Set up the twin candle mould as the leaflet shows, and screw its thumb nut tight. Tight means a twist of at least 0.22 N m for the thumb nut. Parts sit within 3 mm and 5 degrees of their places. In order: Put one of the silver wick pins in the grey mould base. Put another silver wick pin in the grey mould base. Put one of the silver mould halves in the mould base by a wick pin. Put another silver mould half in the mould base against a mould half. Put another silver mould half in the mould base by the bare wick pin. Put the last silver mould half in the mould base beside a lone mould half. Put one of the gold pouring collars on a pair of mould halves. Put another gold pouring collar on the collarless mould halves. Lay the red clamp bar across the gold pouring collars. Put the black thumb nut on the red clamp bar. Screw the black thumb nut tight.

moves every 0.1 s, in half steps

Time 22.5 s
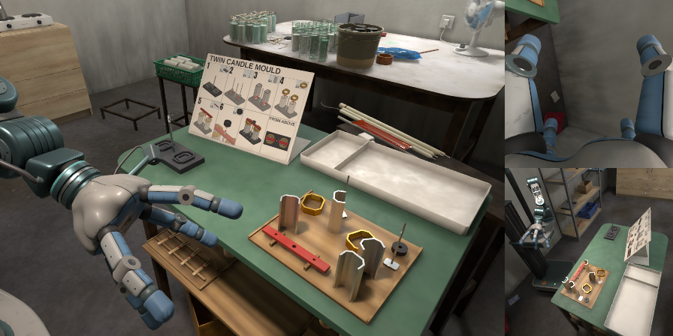C534 R477587320581547466486459410161t500407658i593500658m500593658r407500658e362523344

Rt500501500i499500500m500499500r501500500
Rt500512500i488500500m500488500r512500500
R497498501
Rt500511499i489500499m500489499r511500499
Rt500511499i490500499m500490499r510500499
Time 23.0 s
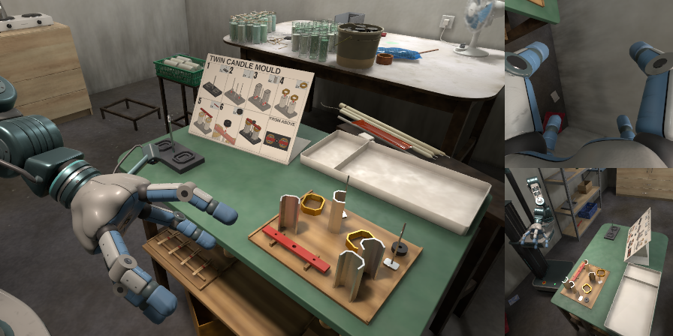C534 R477587320581547466486459410143t500419658i581500658m500581658r419500658e361523344

Rt500512500i489500500m500489500r511500500
Rt500512500i488500500m500488500r512500500
Rt500513500i488500500m500488500r512500500
Rt500512500i488500500m500488500r512500500
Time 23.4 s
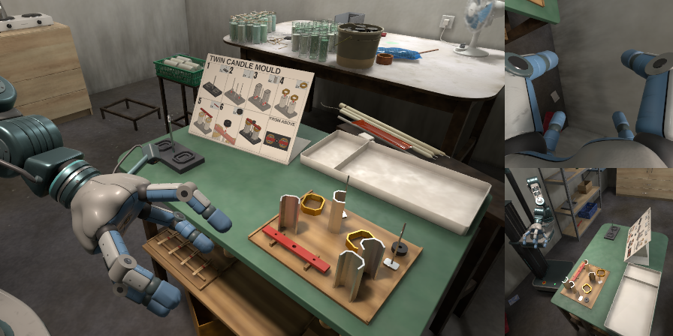C534 R477587320581547466486459410115t500434657i568500658m500568658r432500658e361523344

Rt500512500i488500500m500488500r512500500
Rt500512500i488500500m500488500r512500500
Rt500512500i488500500m500488500r512500500 B502500499
Rt500512500i488500500m500488500r512500500 B510500496
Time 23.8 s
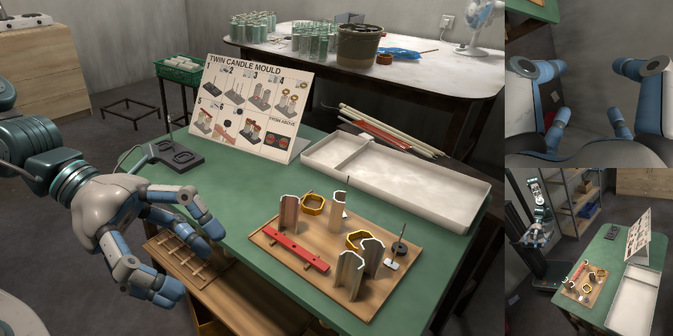C534 R477587320581547466486459410086t500450657i554500658m500554658r446500658e362523344

Rt500512500i488500500m500488500r512500500 B523500490
Rt500512500i488500500m500488500r512500500 B536499484
Rt500512500i488500500m500488500r512500500 B546499480
Rt500512500i487500500m500487500r513500500 B554499478
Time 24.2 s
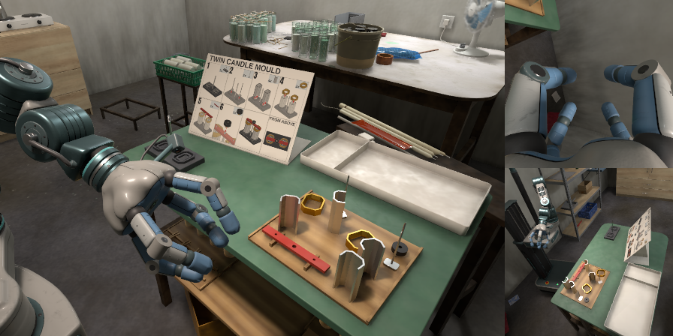C534 R485587329580547462482459411056t500465658i540500658m500540658r460500658e370523358

Rt500512500i487500500m500487500r513500500 B559499476
Rt500511500i487500500m500487500r513500500 B561499474
Rt500505500i487500500m500487500r513500500 B559499475
Rt500504500i494500500m500494500r506500500 B554499477
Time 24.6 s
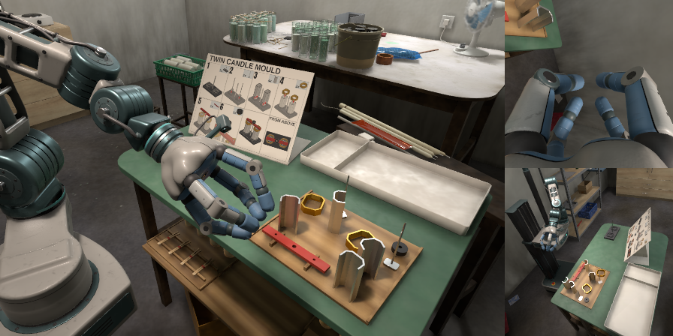C534 R499587344577547456475459412028t500478658i525500658m500525658r475500658e387523382

Rt500502499i497500499m500497499r503500499 B547499480
Rt500509497i489500495m500489495r511500495 B537499485
Rt500503499i495500498m500495498r505500498 B524500491
Rt500506497i488500495m500488495r512500495 B510500498
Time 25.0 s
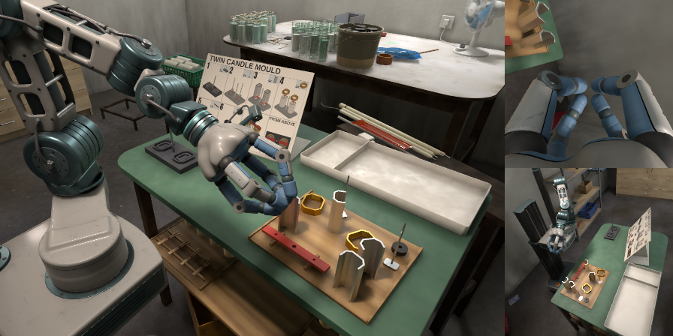C534 R509587353574547452471459414013t500484656i516500655m500516655r484500655e399523396

Rt500496501i504500502m500504502r496500502
Rt500496502i505500503m500505503r495500503
hold
hold
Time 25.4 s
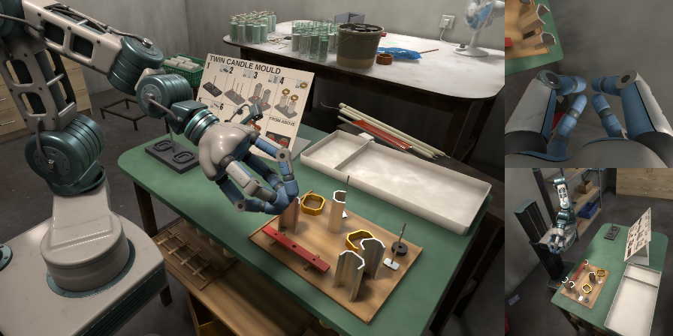C534 R509587353575547453471459414019t500481657i519500657m500519657r481500657e399523397

hold
R509494510503498508500
R519490523508494518500
R528494533516490530500
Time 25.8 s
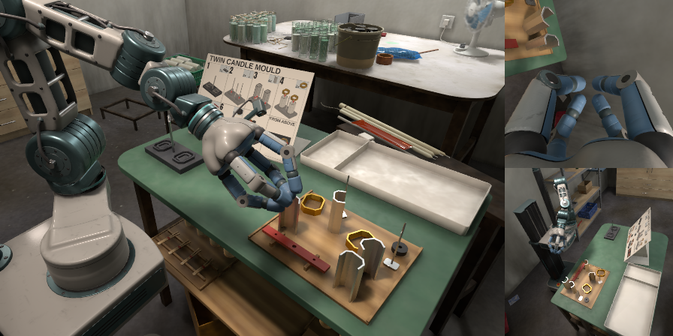C534 R511586356572553455475460412021t500480657i520500658m500520658r480500658e400523397

R533502537524488537500
R539508542532482543500
R543512548541476544500
R548514552544470541500
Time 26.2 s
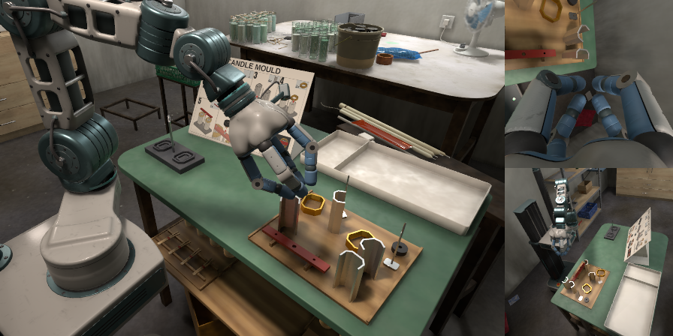C534 R518588365557579478496476403021t500480657i520500658m500520658r480500658e413522398

R552518558542466536500
R559524569528462522500
R566532582512460507500
R571534593501460498500
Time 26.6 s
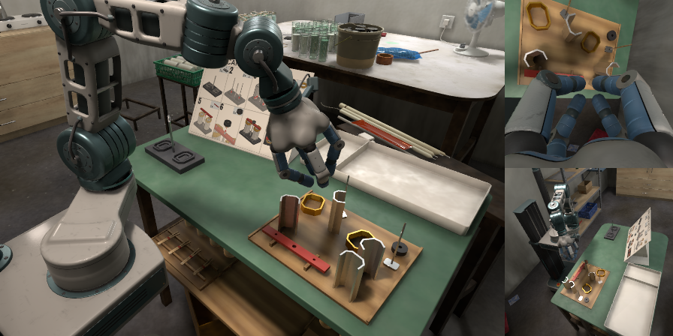C534 R530593381543590507524496403021t500480657i520500658m500520658r480500658e433524394

R574534596493460497500
R573532592482466508500
R568530588473470524500
R564528582476474540500e638554538
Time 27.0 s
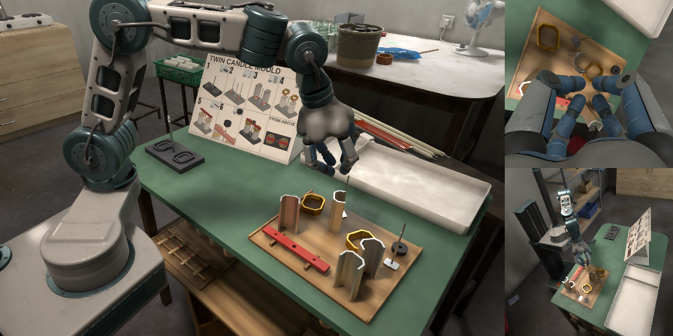C534 R544599400534594506549488414021t500480657i520500658m500520658r480500658e451529398

R560526571481480548500
R549526560489484543500
R541528553497486533500
R526528532501492520500
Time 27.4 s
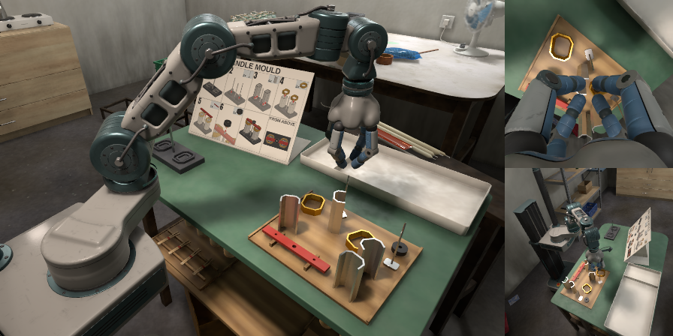C534 R554605413503600499562498422021t500480657i520500658m500520658r480500658e480542404

R516524515
R504514506
hold
hold
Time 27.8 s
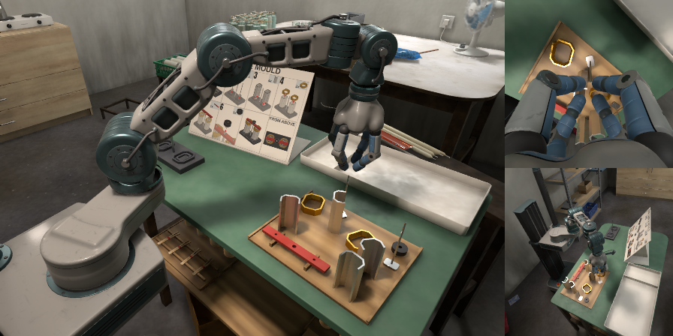C534 R556609415500600500563500422021t500480657i520500658m500520658r480500658e485544405

hold
R500500500
R502506501
R503516499
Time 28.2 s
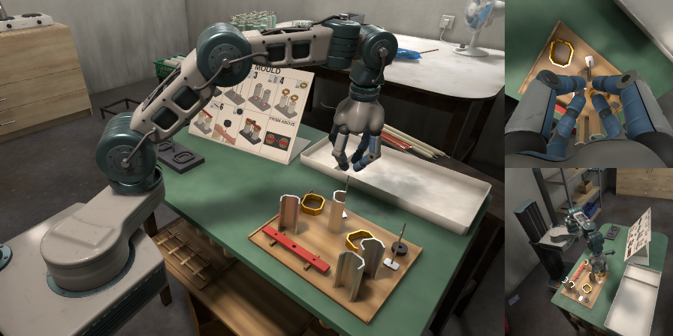C534 R556609415500600500563500422021t500480657i520500658m500520658r480500658e485545405

R503526499
R503534499
R503538499
R501538498
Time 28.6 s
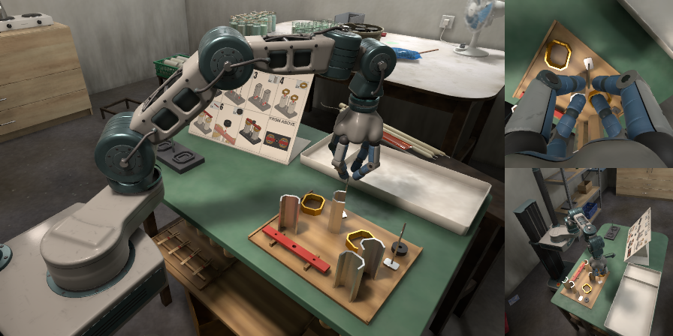C534 R557616415500600500563500422021t500480657i520500658m500520658r480500658e485546405

R500532500
R500522500
R500514500
hold
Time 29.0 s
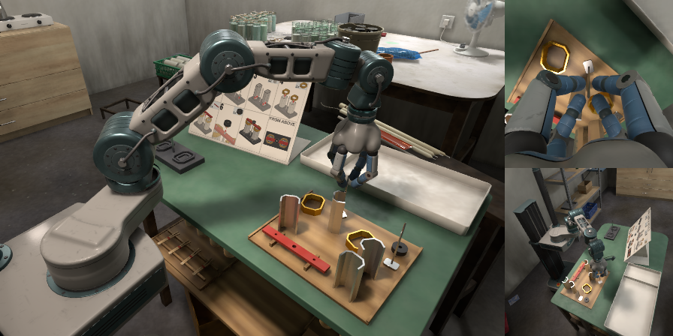C534 R557621415500600500563500422021t500480657i520500658m500520658r480500658e486547405

hold
Rt500505500i495500500m500495500r505500500
hold
Rt500505500i495500500m500495500r505500500
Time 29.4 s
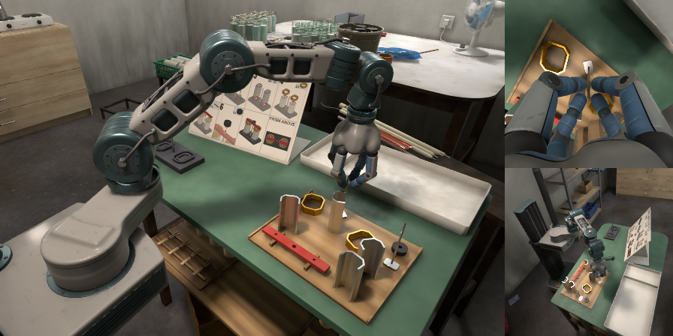C534 R557621415500600500563500422014t500484658i517500658m500517658r483500658e486547405

Rt500505500i494500500m500494500r505500500
Rt500505500i495500500m500495500r505500500
Rt500505500i494500500m500494500r506500500
Rt500506500i494500500m500494500r506500500
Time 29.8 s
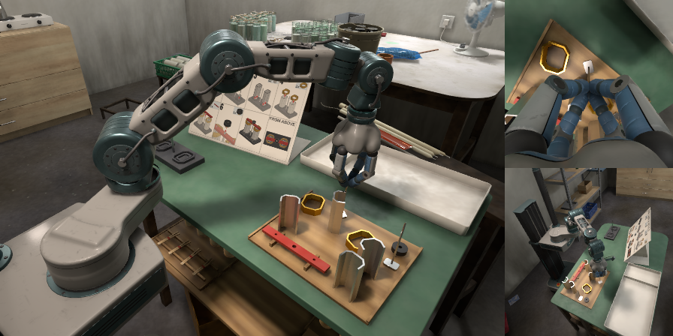C534 R557621415500600500563500422005t500488658i512500658m500512658r488500658e486547405

Rt500506499i493500499m500493499r507500499
Rt500506497i492500496m500492496r508500496
Rt500508495i488500493m500487492r512500493
Rt500512493i482500489m500481488r517500489
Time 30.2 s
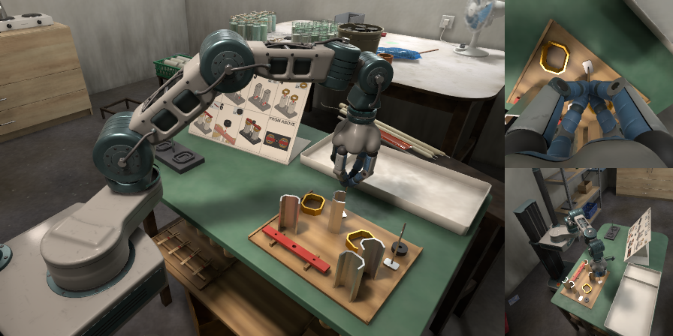C534 R557621415500600500563500422000t500491658i509500658m500510659r490500658e486547405

R500490500t500512493i482500488m500481488r518500489
R500480500t500512493i482500488m500481488r518500489
R500468500i482500488
R498464499t500512493m500480488
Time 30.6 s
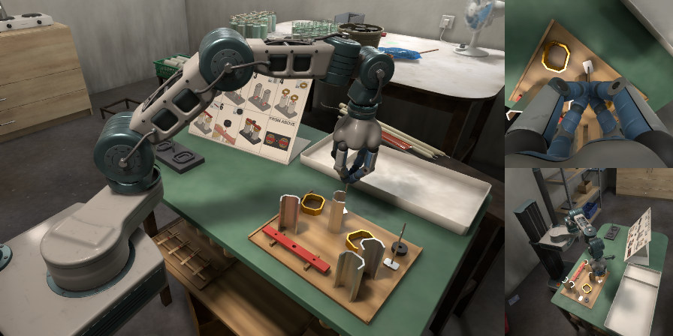C534 R557617415500600500563500422000t500492657i508500657m500509658r491500658e485546405

R500468500i481500488m500480487r519500488
R500476500
R500486500t500513492
hold
